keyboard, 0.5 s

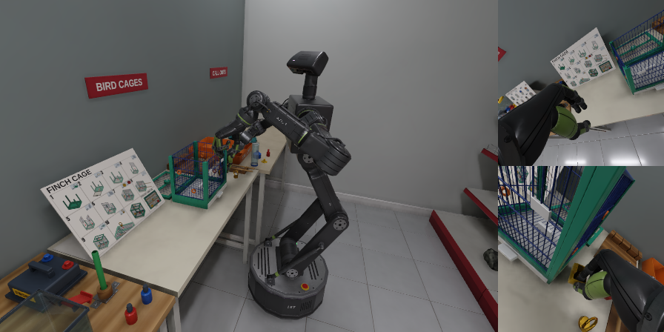R -107 618 1305, -1 99 -16, -100 0 5, 0, tips 15 38 125, 17 51 125, 6 44 67, -9 40 59, -21 40 53. L -64 336 849, 1 100 -1, 100 -1 -3, 23, tips 15 -28 124, 23 -65 126, 6 -66 125, -10 -40 66, -21 -38 59. Base. Camera 691, 2 41 91, 100 -5 0

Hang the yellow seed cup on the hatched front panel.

R> a3 r113 s3 q18 middle 0 1 -3 ring -1 2 -2 little -1 1 -2
